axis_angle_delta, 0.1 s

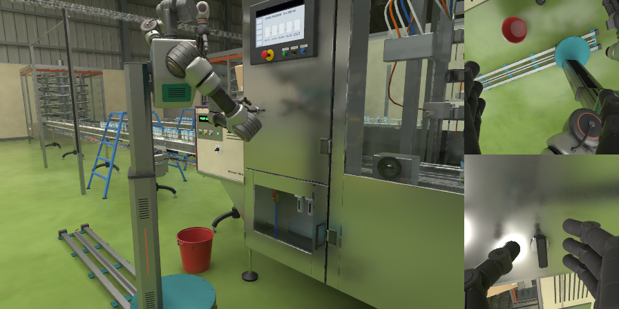R 478 179 1201, 89 42 -15, -13 -7 -99, 47, tips 0 -34 145, 23 32 147, 0 31 147, -23 31 147. L 276 398 1545, 0 0 -100, 0 -100 0, 126, tips 0 76 145, 23 -74 147, 0 -74 147, -23 -74 147. Base. Camera -95 -1478 1248, 27 95 -17, 96 -28 -2

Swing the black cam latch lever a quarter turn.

right position: 0.2 1.8 0.0; gripper: 4.5; thumb: 0.0 0.2 0.0; index: 0.0 -0.2 0.0; middle: 0.0 -0.2 0.0; ring: 0.0 -0.2 0.0
left position: 0.0 0.0 0.1
base: 0.0 0.0 0.0
